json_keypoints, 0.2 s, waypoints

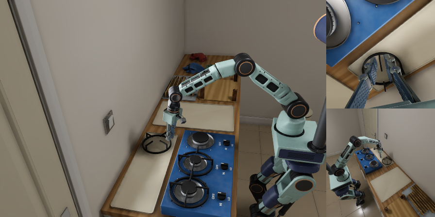R 654 128 979, 15 -5 -99, 38 93 1, 21. Base. Camera 339 1294 1886, 24 -82 -51, -97 -25 -5
{"arm": {"points": [636.3, 134.8, 1097.2, 646.3, 109.5, 978.5, 661.9, 147.4, 978.8]}, "base": [0.0, 0.0, 0.000]}

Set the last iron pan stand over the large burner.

{"arm": {"points": [675.8, 111.8, 1077.7, 683.2, 86.8, 958.8, 701.5, 123.4, 959.3]}, "base": [0.0, -0.1, 0.000]}
